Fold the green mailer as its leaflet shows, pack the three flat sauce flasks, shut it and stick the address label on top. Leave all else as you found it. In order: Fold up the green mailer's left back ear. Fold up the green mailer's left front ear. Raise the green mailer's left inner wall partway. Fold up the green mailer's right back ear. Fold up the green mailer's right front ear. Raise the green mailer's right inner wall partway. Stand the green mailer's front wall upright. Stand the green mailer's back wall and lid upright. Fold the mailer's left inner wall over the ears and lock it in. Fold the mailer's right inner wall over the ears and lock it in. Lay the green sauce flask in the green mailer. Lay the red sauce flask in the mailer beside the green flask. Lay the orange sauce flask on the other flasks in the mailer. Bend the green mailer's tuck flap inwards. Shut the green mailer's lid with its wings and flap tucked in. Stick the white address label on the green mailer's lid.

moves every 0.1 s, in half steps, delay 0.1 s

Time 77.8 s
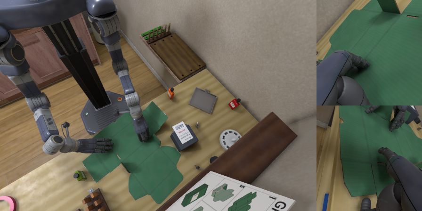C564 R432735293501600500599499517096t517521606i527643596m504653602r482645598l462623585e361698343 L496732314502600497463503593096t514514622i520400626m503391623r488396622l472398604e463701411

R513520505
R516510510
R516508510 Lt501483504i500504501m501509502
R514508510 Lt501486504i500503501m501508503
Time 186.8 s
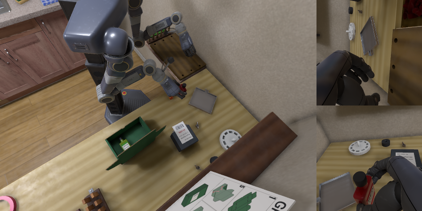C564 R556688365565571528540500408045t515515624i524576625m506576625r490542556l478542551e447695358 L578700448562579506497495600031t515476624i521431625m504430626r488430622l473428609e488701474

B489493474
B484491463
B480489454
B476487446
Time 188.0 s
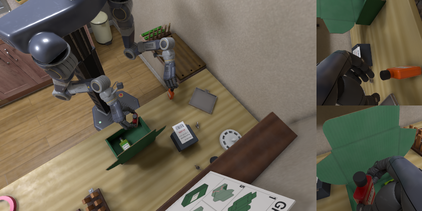C564 R481688314570571492489500401045t515515624i524576625m506576625r490542556l478542551e380695364 L541700375557579475547494588031t515476624i521431625m504430626r488430622l473428609e475701441

B470484430
B472485435
B475486442
B479488450
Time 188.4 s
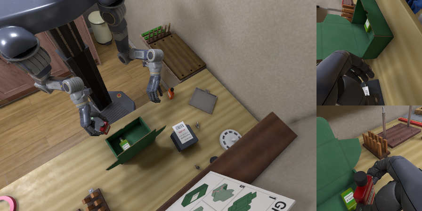C564 R445688306567571477468500405045t516515624i524576625m506576626r490543556l478542551e358695375 L517700353550579464564494576031t515476624i521431625m504430626r488430622l473428609e467701432

B483490459
B487493469
B491495480
B496497490
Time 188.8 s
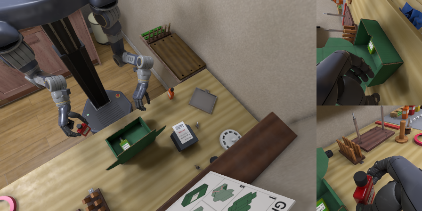C564 R425688305564571470458500409045t516515624i524576625m506576626r490543556l478542551e348695382 L502700343546578458573494569031t515476624i521431625m504430626r488430622l473428609e462701428

hold
hold
Rt501523495m500489497
hold
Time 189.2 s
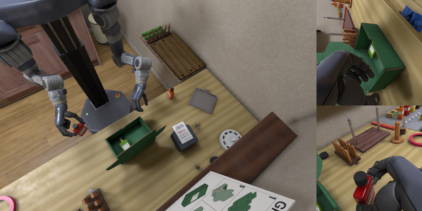C564 R424688305563571469457500410045t516515624i524576625m506576626r490543556l478542551e348695383 L501700342545579458573494568031t515476624i521431625m504430626r488430622l473428609e462701428

hold
hold
hold
hold
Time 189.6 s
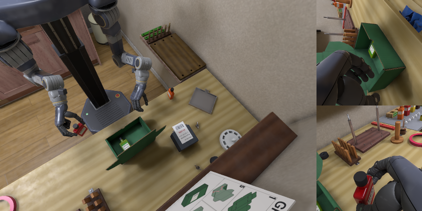C564 R424688305564571469457500410045t515516624i524576625m506576626r490543556l478542551e348695383 L501700343545579458573495568031t515476624i521431625m504430626r488430622l473428609e462701428

R510500500495490503500
R522502501490476508500
R537504501482462514500
R549506502477452517500
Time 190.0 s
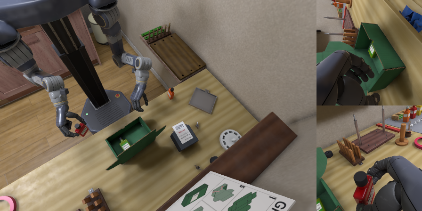C564 R427689305564572473468493405045t515516624i524576625m506576626r490543556l478542551e347695383 L501700343545579458573495568031t515476624i521431625m504430626r488430622l473428609e462701428

R555506501475448519500
R556504499475446519500
R556504499477446519500
R555504501475446519500
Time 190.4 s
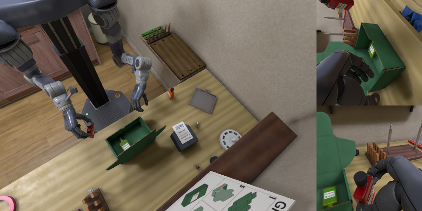C564 R440691305561578485509474404045t515515624i524576625m506576626r490543556l478542551e351697378 L501700343545579458573495568031t515476624i521431625m504430626r488430622l473428609e462701428

R555504501475446519500
R555506501475446519500
R557506502475446519500
R557504502475446519500
